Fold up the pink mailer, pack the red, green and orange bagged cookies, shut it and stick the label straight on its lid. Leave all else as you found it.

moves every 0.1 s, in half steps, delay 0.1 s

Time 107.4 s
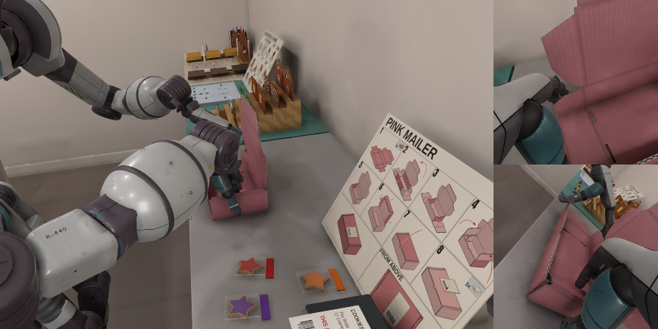C526 R482629464521597508498493600033t522522653i521596655m509554593e412580341 L468633530504594466402498483119t521536637i529348637m506356645e356606622

Ri500499500 Lm500493495
Lt500501501i500501501m500492494
Ri500498500 L500498500500500498500t500502501
R498504498 L502498502502498498500
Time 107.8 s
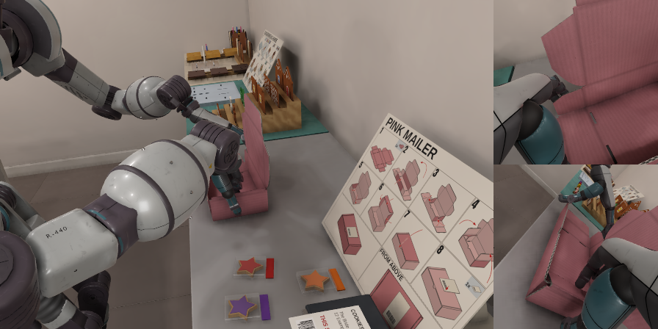C526 R482629464521597508498493600033t522521653i521596655m509554593e412580341 L468632530505594466402499483119t521537637i529348637m506349640e356606622

L502500502502498498500t500500501
Lt500499501
Ri500498500
hold
Rt500502500i500499500 L500500498t500498501i501501501m500502501
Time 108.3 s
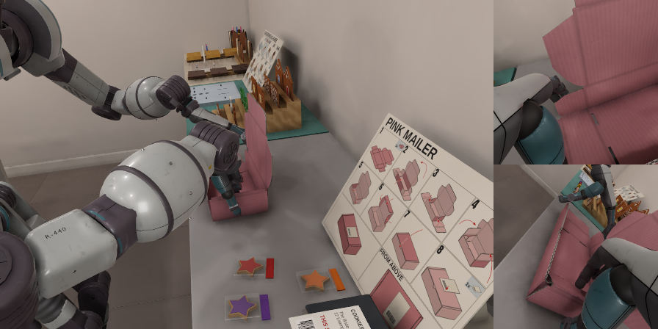C526 R481629464521597508498493600032t522521653i521595655m509554593e412580340 L468632531506594467402500482119t521537638i529349638m506348639e356606622

R502500504498496500500t500505500i500501500 L506500496t500494503i501504504m500505504
R501498508496492500500t500509500 L510500497t500491506i500508507m500509508
R501498508494494500500t500511500 L512498497t500492506i500505504m500504504
R502498506494498500500t500501500i501496500 L512498497t501504498i500506504m500505504
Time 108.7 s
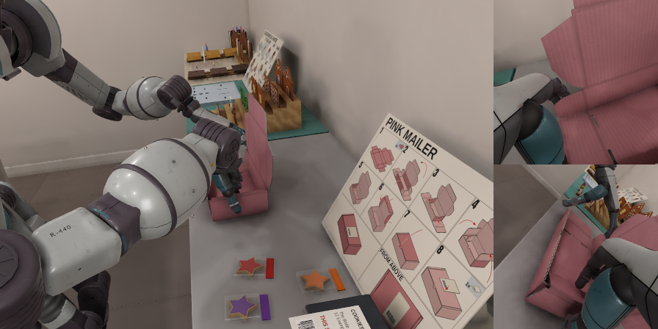C526 R481629465521598507494494600027t522528653i521596655m509554593e413580341 L469632530506594467402500482119t521531642i530353643m506354645e357607621

R502500506494500502500t500500499i501492499m500500498 Lt501502498i500503501m500502500
R500502506t500503499i501489499m500500497 L502500498
R500506502496500500500t500507498m500500496 Lt500497501i500503501m500502500
R500508500494500500500t501510499m500500496 Lt500496502i500504502m500502501
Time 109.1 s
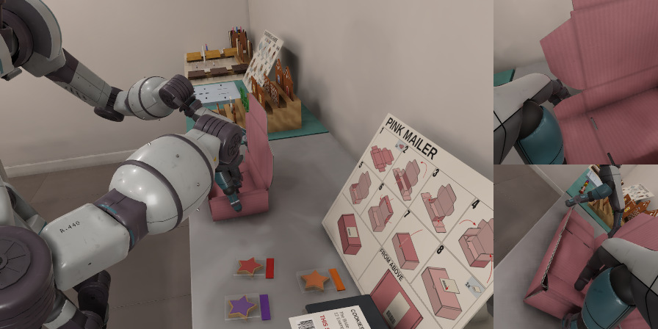C526 R482629466520598503494498600024t522528653i522589654m509554590e416581343 L471632530506594467402500482119t522532641i530357644m506357646e359607620

R502510498496500500500t501511498i501494499 Lt500495503i500504503m500503502
R502510496t501510498i501493499m500500498 Lt500494503i500505503m500503502
R502508496t501509498i501492499m500500498 Lt501493503i500506503m500504502
Rt501509499i501492499 Lt501493503i500506503m500504502
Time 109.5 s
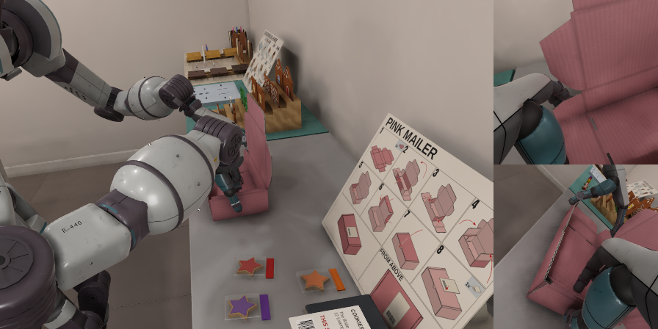C526 R482631465521598501494500600014t522535652i523585654m509554587e416581344 L471631530506594467402500482119t521527644i530361647m506360648e359607620

Rt501510499i501492499 Lt501493502i500506503m500504502
Rt501511498i501492499m500500499 Lt501494502i500505503m500504502
Rt501512497i501491498 Lm500503502
Rt502514497i502490498m500500498 Lt501500501i500502501
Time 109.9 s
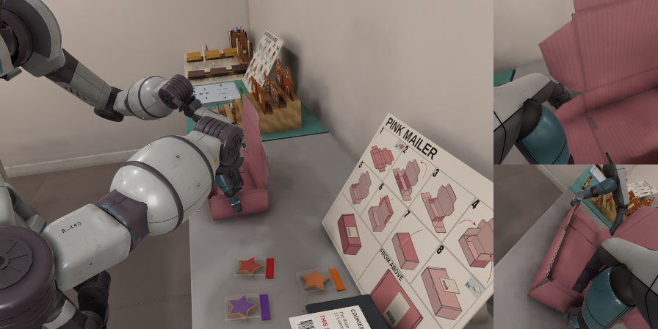C526 R482631465521598501494500600009t522538652i523580654m509554585e416581344 L471631530506594467402500482119t521520646i530366650m506365650e359607620

Rt502515496i502489497 Li500501500
Rt502515496i501488497m500501497 Lt500502500i500500501m500500501
Ri501487497m500501497
Rt502510498i501490498m500501497 Lt500501500
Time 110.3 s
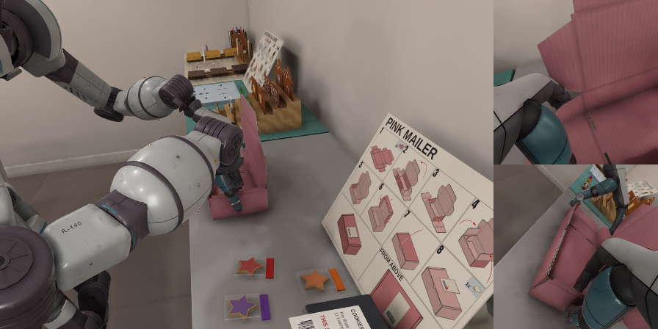C526 R482631465521598501494500600006t522540652i523579654m509555582e416581344 L471632530506594467402500482119t521521647i529366651m506366652e359607620

Rt502508498i501493498m500501497 Lt501501500
Rt501505499i500497499 Li501501500
Rt502502500i500499500
R500502500t501501500i500499500 L500504500t501501499
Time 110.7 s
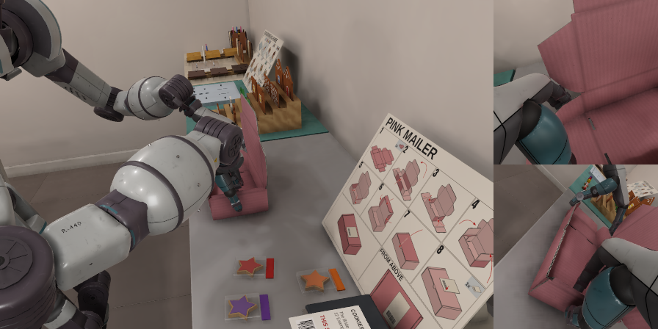C526 R482631465521598501494500600008t522539652i523580654m509556579e416581344 L471631530506594467402500482119t521523647i530365651m506366652e359607620

R498504498t500501500i500499500m500500501 L502506500
R496508496t500501500i500499500 L502508500
R496512496t500500499i500500499
R498514498t500499500
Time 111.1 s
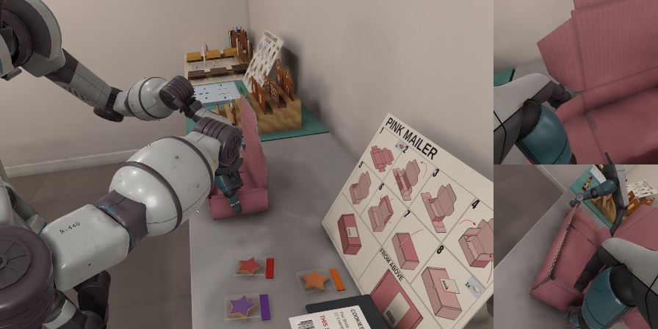C526 R482631464521598501494500600010t522538652i523581655m509556580e416581344 L471633530506594467402500482119t522524645i530365651m506366652e358607620

Ri500500499
Rt500496500i499502500
Ri500503501
hold
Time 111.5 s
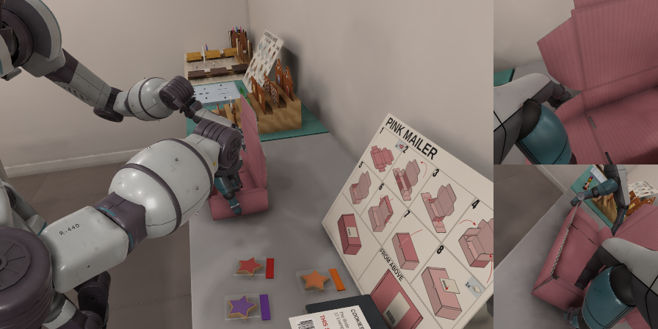C526 R481632464521598501494500600015t522535652i523585654m509556579e415581343 L471633530506594467402500482119t522524645i530365651m506366652e358607620

Ri500501500m500499501 Lt499500500
hold
hold
Ri500499500
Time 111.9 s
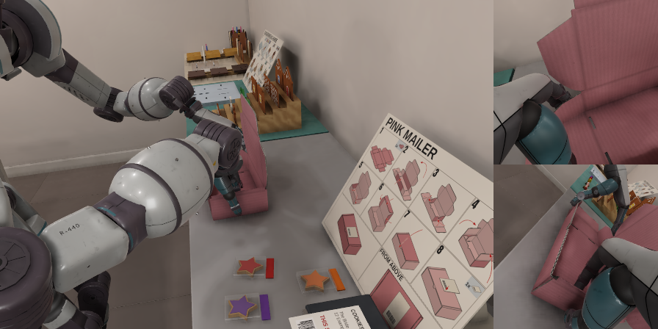C526 R482632464521598501494500600016t522534652i523586654m509556579e415581343 L471633530506594467402500482119t522524645i530365651m506366652e358607620

Ri500498500
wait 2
R500508498t500499501i500502500m500499514
R500512498t500501501
R500520498506500500500 L500500500
R500534498512500503500t500503500i500501500m499501510
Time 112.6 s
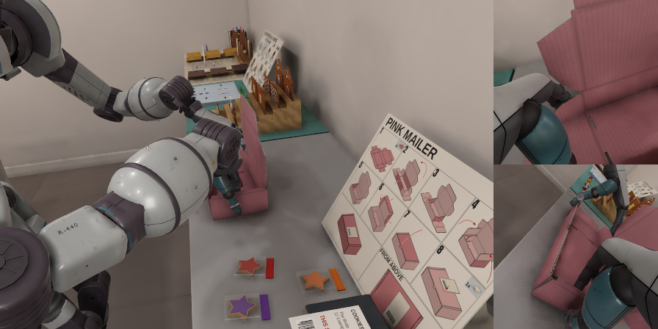C526 R481632464522598502494499600016t522534653i522588654m509553584e415581343 L471632530506594467402500482119t521524645i530365650m506366652e358607620

R500540498512500503500t500503500
R500544498508502503500t500503500
R500544502t500501500i500498500
R498542506498500504500t501510497i501489498m500500510
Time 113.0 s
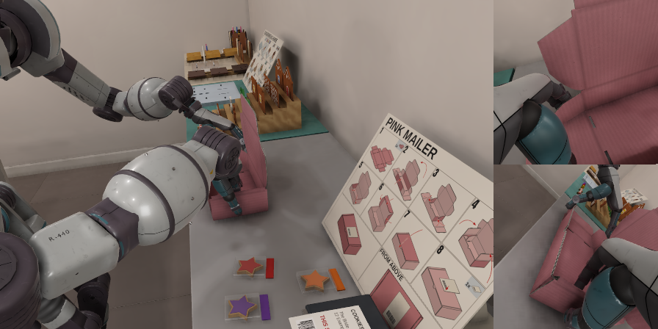C526 R482633465522597509495492600016t521535653i522589654m508554580e412582342 L470633530506594467402500482119t521524645i530365650m506366652e358607620

R497538508t502521494i503480495m500500506
R500532506498500502500t504530490i504475492m500501503
R500522498502500502500i503482494m500501501
R501514492508498505500t505530491m501500500
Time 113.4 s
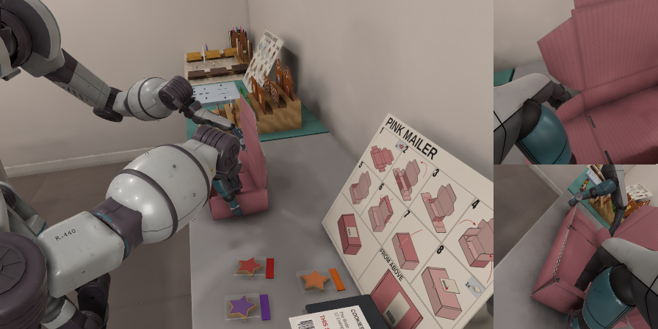C526 R481634466522597505495496600006t520535652i526567649m508557580e414583343 L470632530506594467402500482119t521524645i530365650m506366652e358607620

R501504488514498503500i501494499m501498500
R501496486518500503500t504528491
R501492486528500504500i501494498m500498499
R503492488534500502500t503529490i501490496
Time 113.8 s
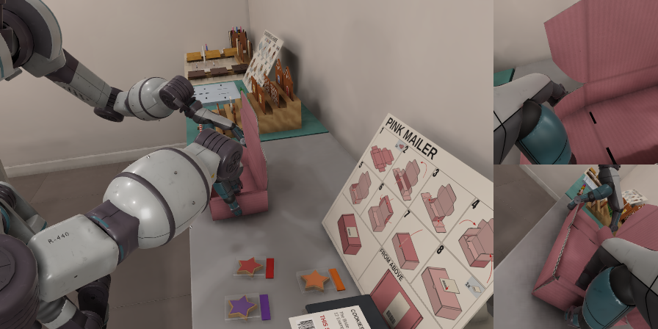C526 R482633464520597515494486599000t521542652i526567650m509557579e410581340 L471632530506594466402500482119t521524645i530365651m506366652e358607620

R500496494532502502500t502526492i502487495m500498500
R500498496524502502500m500498500
R500500498514500501500t503526491i503485494
Ri503484493
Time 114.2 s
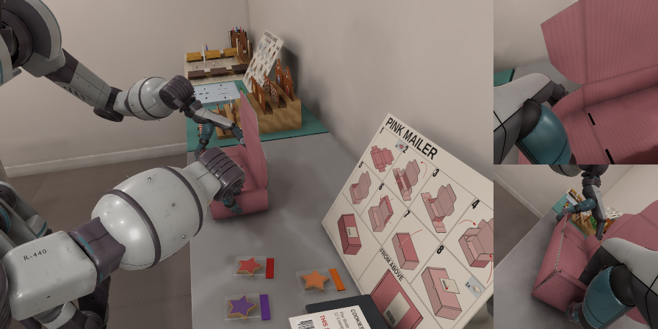C526 R482632463519593530495471595000t521544652i525568651m509557579e404582337 L471632530506594466402500482119t521524645i530365651m506366652e358607620

R500500502504500500500t503525491
Rt503527491i503481492
hold
hold
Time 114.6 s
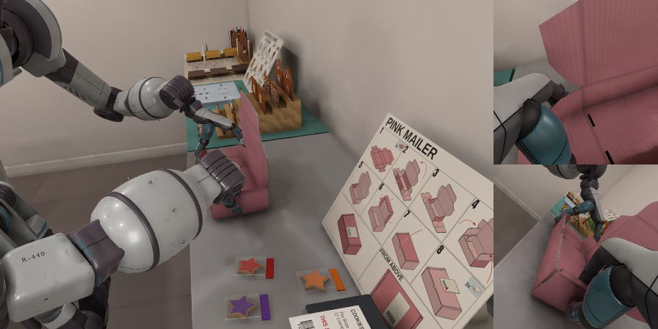C526 R482632463520593531495470595000t521545653i527568652m509556579e403582337 L471632530506594466402500482119t521524645i530366651m506366652e358607620

hold
hold
R500508504486500501500t502522491i501484492
R497516508470500500500t501519493i500487494
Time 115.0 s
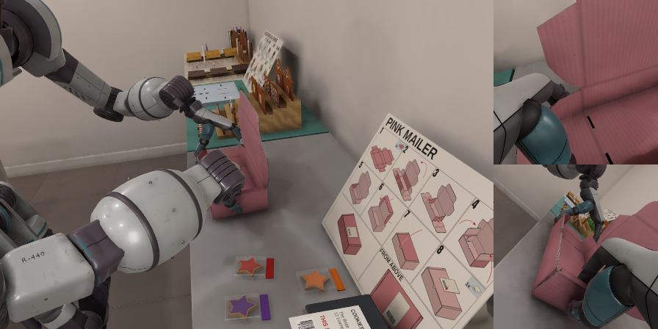C526 R482632463519593530495470595000t521546653i527569652m509556579e403582337 L471632530506594466402500482119t521524645i530366651m506366652e358607620

R499522510464500498500t501516494i500489495
R499530508466500498500t501514495i500490496e542500525
R500538504472500500500t502516494i500493498
R500544502480498501500t502516495i500495499
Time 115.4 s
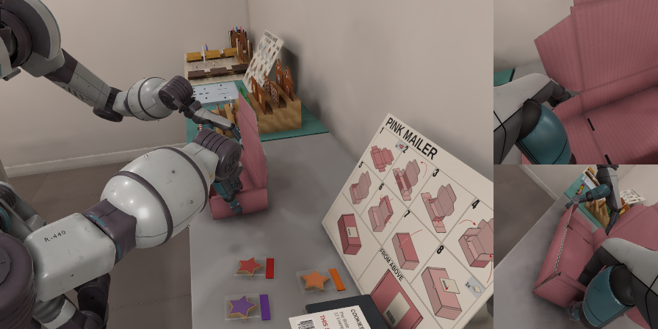C526 R481633464522597506495495600000t520545652i525569652m509556575e413580341 L470633530506594466402500482119t521524645i530366651m506366652e358607620

R502544500t503515496
R502546500496500504500t503514496
Ri501495499
Rt503514496i501496499
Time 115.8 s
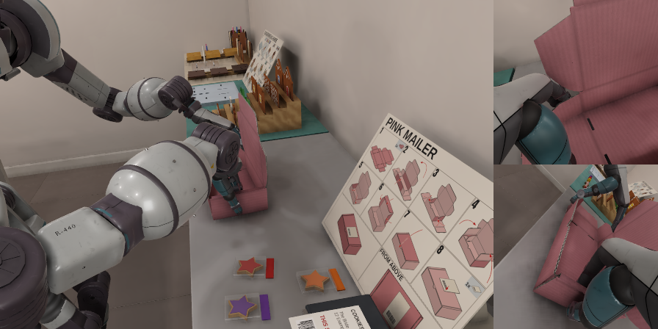C526 R482633464522597502495499600000t520545653i525569652m509556573e415581343 L470632530506594466402500482119t521524645i530366651m506366652e358607620

hold
hold
Rt502513496i500497499
hold
Rt502512496i500498499
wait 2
Rt502512497
Ri500499500
hold
R500542496t502509498m500500503
R500530496t500503499m500500502
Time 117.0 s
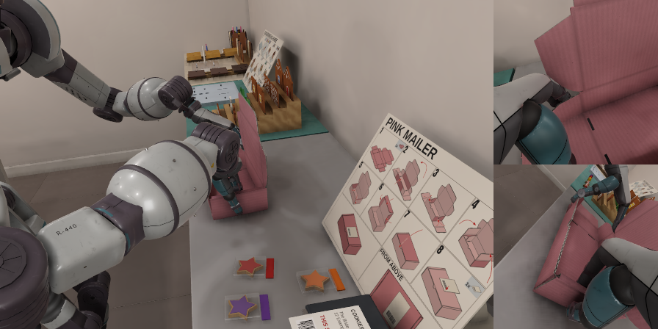C526 R482633464523597501495500600000t520544653i525570653m509555573e415581343 L470632530506594467402500482119t521524645i530366651m506366652e358608620

R500516496t500499500i500500499m500500501
R500502496504500502500 L506500496500494500500
R500492496508500503500t500499500i500501500 L505500492500488500500
R500488496510500503500i500501500 L503500488500486500500
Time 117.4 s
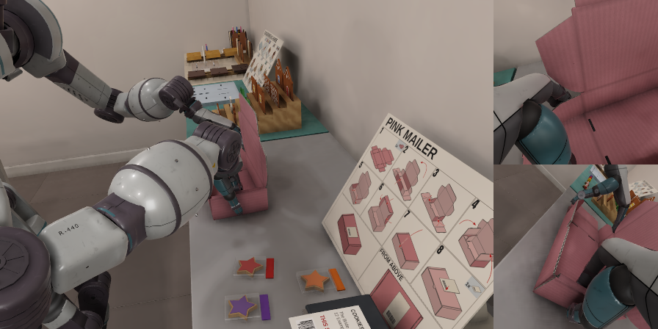C526 R482633464521598502495499600001t520542653i525571652m509556574e415581343 L471632530507594467402500479119t521524645i530366651m506366652e359608620

R500490498510500501500t501498499i500504500m500499502 L503500488500486500500
R498496500510500501500t501497499i499505500 L503502490500486500500
R498500500510500501500 L503504492500486500500
Ri499503501 L500504494t502500500
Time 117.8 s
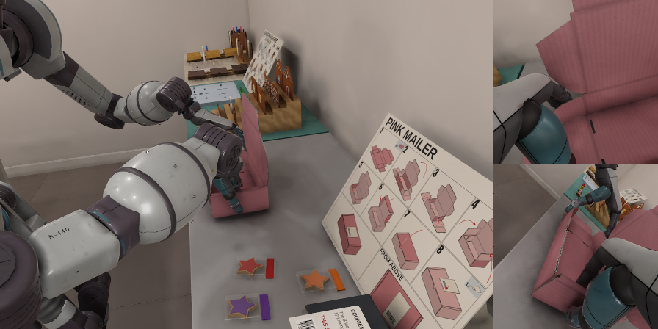C526 R482631464520597509495492600008t519536653i524576652m509555575e413580341 L472632528511594467405500469119t520524645i530366651m506366652e360613615

Rt502502499 Li499500500
Rt503503500i499508502m500499512
Rt502506499i499502501m500500516 L500504500
Rt502510498i501497499m500500510
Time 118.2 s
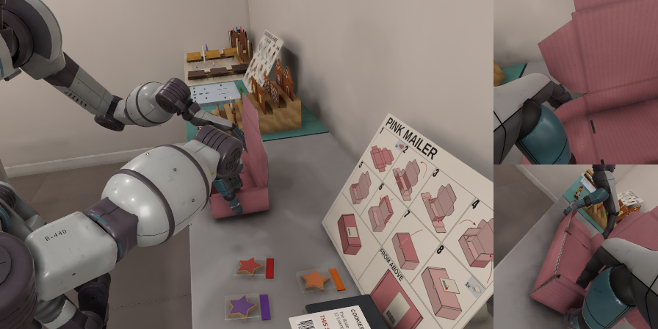C526 R482631464521597511495490599012t521535653i523581654m509553582e412580340 L472632527511594468406500467119t520525645i530365651m506366652e360614613

Rt501513497i501490498m500501499
Ri501492498m500500496
Rt501510498i500496499m500500496
Rt501506499i500499500m500500496
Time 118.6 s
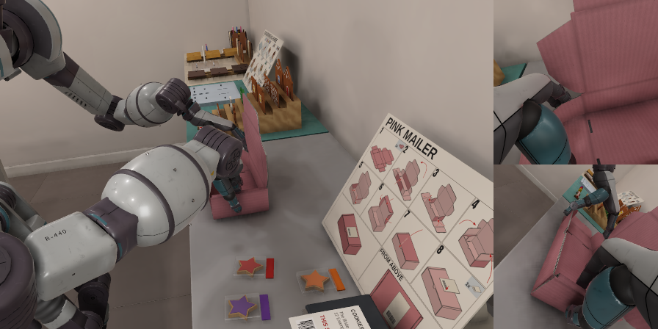C526 R482631464521597511495490599003t522541652i524575653m509554585e412580340 L472632527512594468406500467119t520525645i529365650m506366652e360614613

Rt500503500i499502501
Rt500501500i499503501m500501497
R500502498504500500500t501507498i501497499m500501501
R502504494506500500500t502517494i502486495
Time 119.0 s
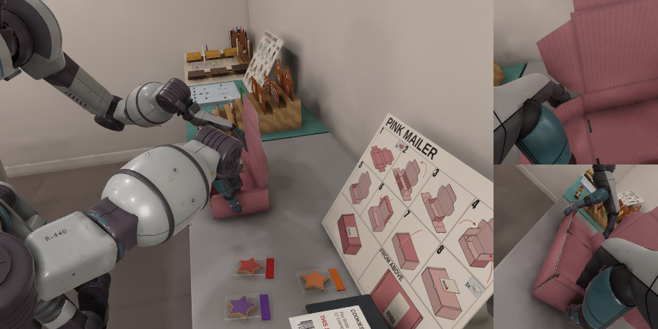C526 R482631464520597511495490599005t521541653i523578654m509555581e412580340 L472632527512594468406500467119t520525645i529365650m506366652e360614613

R505506492510498501500t503526490i504477491m500500501
R504504494512498501500i503481493m500500498
R502504494512500501500t502522492i503484494m500500497
R500504496512502501500
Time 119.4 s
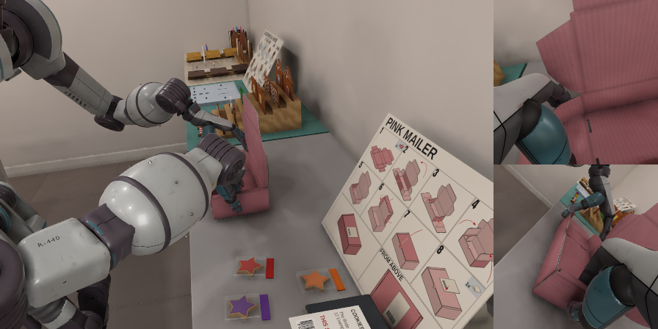C526 R482632463520596519494482598000t522547651i525571652m509555581e408580338 L472632527512594468406500467119t521525645i529365650m506366652e360614613

R500502496i503482493
R500502498504500500500t502515495i502487496m500501498
Rt502508498i501493498m500501498
Rt501505499i500495499
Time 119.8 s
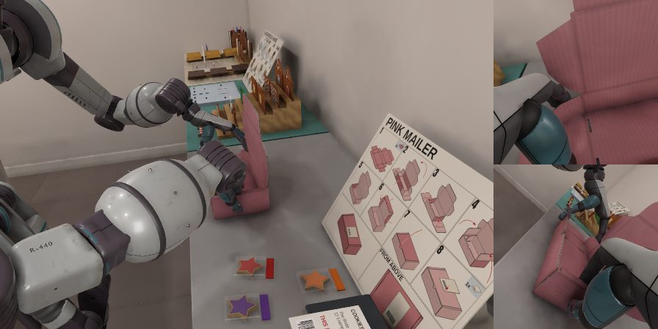C526 R482632462520595523494478597000t522548651i525572653m509556578e407580337 L472632527512594468406500467119t521525645i529365650m506366652e360614613

hold
R500502500504500500500t502508498i501493498
R500502500510500501500t502508498m500500501
R500502498510500501500t502510497i501491497
R500502498508500501500t502513496i502489497
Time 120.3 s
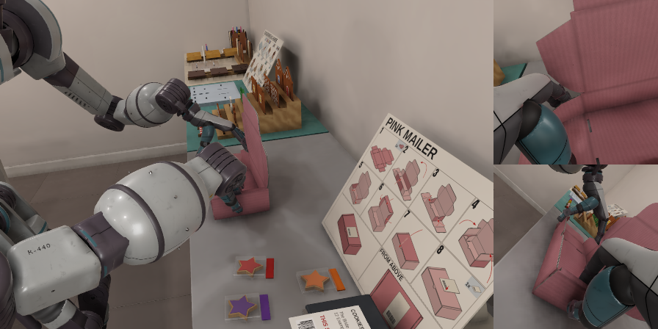C526 R482632462520595526494475597000t522547652i524573653m509556578e406580337 L472632527512594468406500467119t521525645i529365650m506366652e360614613

Rt502511497
Rt502509497i501491497
Rt503512496i502488496
Rt503515495i502485495
Rt504518493i503483493
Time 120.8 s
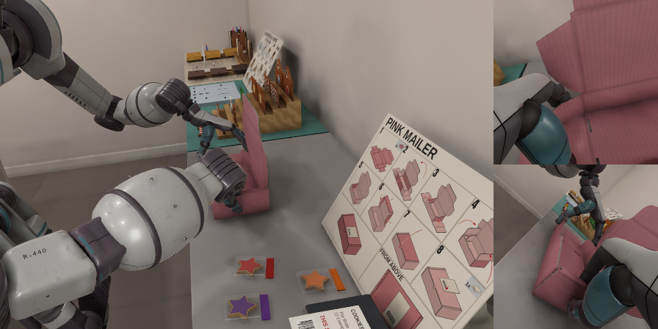C526 R482632462519594529494471596000t521548652i524573654m509556578e405581336 L472632527512594468406500467119t521525645i529365650m506366652e360614613

R500506502494500500500t504519493i503482493
R500514506482500499500
R499520508470500500500t503514495i502487495
R499530510466500500500t503515495i502486495
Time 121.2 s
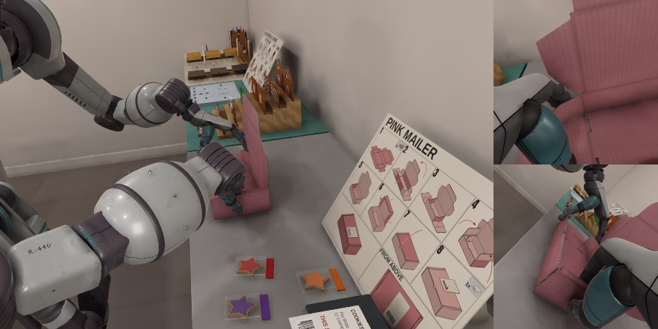C526 R482632462520596521494479598000t521549652i525572653m509556578e406580337 L472632527512594468406500467119t521525645i529364650m506366652e360614613

R499538508470500500500t502514495e536504526 Lt500499501i501501501
R500544506476500500500i502487496
R500548504484500501500
R500548502t503514496i502489497
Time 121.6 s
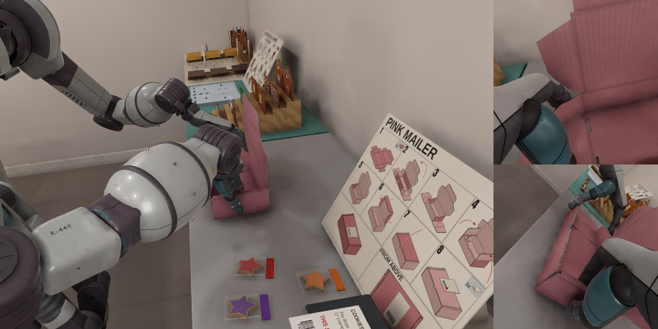C526 R482633463522597503494498600000t520547652i525571653m509556575e414579341 L471632527512594468406500467119t521524646i530363650m506366652e360614613

hold
hold
hold
R500540498t503515495 L508496501
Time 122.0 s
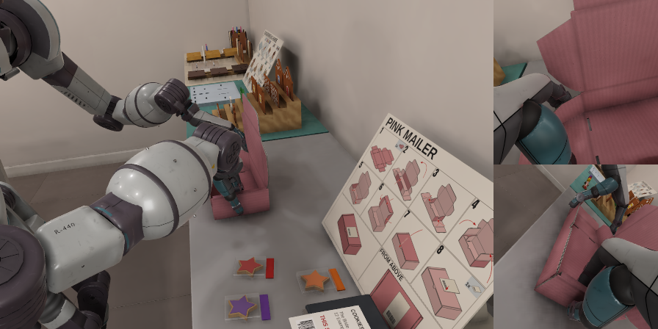C526 R482633463523597502494499600000t520546653i525569653m509556573e415580342 L471632527512594468406500467119t521524646i530363650m506366652e360614613

R500534498 L512490503i500501500
L509484511502506498500i500499500
L501480518502512494500t500501499i500498499m500499499
L491480513503518492500i500498499m500498499
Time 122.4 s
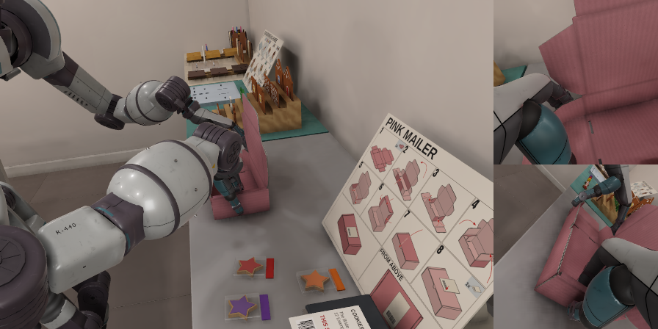C526 R482633463522597502494499600000t520546652i525569653m509556574e415580342 L472630528512594468405502470119t521524646i530363650m506366652e361613614

L482480505502520494500t500502499m500498499
L466476492504520498500t500504498i500496498m500496498e490466535
L457476483506518502500t499506497i500491494m500492494
L471486488504512502500t500509495i500490492m500488490
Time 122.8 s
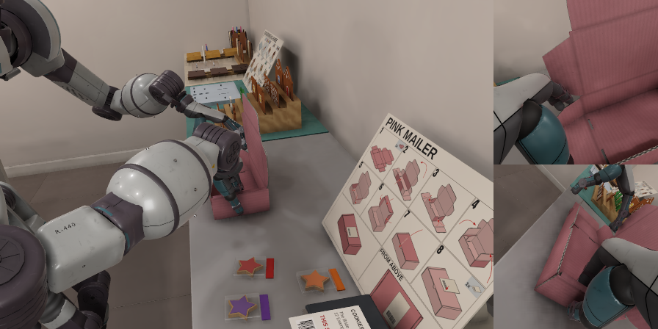C526 R482633463523597502494499600000t520546652i525569653m509556574e415580342 L466625529511595469402506484119t521527644i530360649m506361650e357606622

L492496495t498510491i500489490m500487489
Lt501509491i499490490m500488490
Lt501508492i499489490m500489491
Lt501505494i500492492m500492493
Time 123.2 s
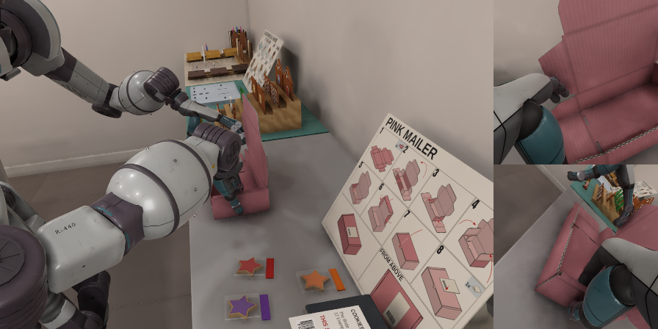C526 R482633463523597502494499600000t520546652i525569653m509556574e415580342 L463624527509595470401505487119t521541633i530345635m506345636e357604624

Lm500495496
L508502501t500502498i500496496
L510502501i500496496
hold
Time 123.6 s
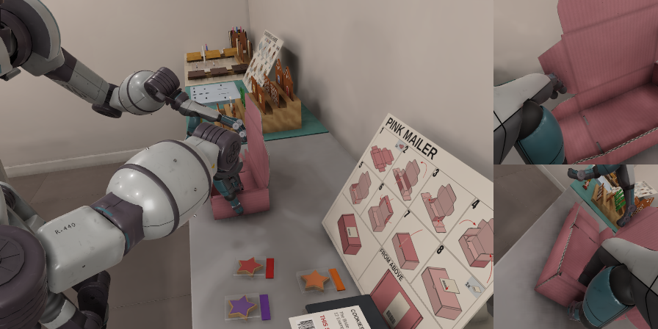C526 R482633463523597502494499600000t520546652i525569653m509556574e415580342 L463624527509595470401505487119t521544630i530342631m506340632e357604623

Li500496497
hold
Li500496498
hold
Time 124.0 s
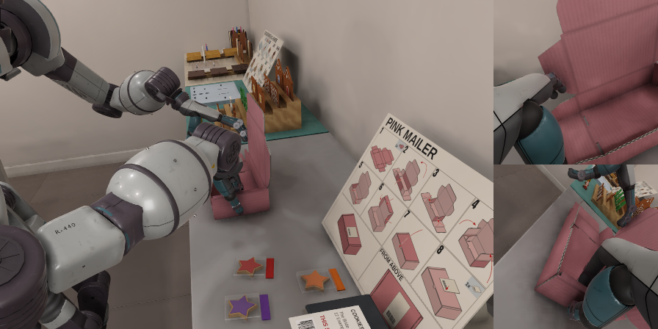C526 R482633463523597502494499600000t520546652i525569653m509556574e415580342 L463624527509595470401505487119t521544630i530341630m506340632e357604623

Lt502499501i500499500
Lt532478512i502496499m500496501
L506504502t569440511i504488494m500486501
Lt580399491i504486492m500478497
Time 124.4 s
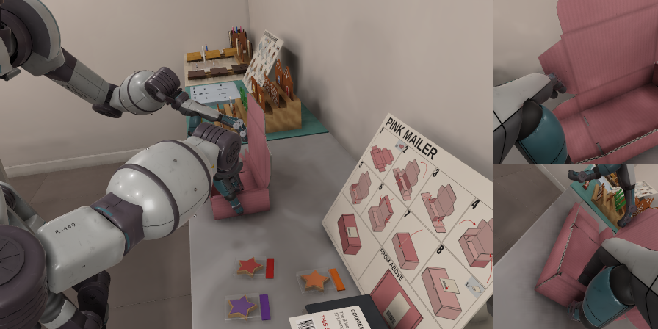C526 R482633464523597502494499600000t520546652i525570653m509556574e415580342 L463624528509595470401505487119t555524642i531338630m506334632e357604623

R500534496 L506502500t547376462i504485489m500477494
Lt488383450i504492494m500488496
Lt468426466i504495496m501497500
Lt475469485i502501501
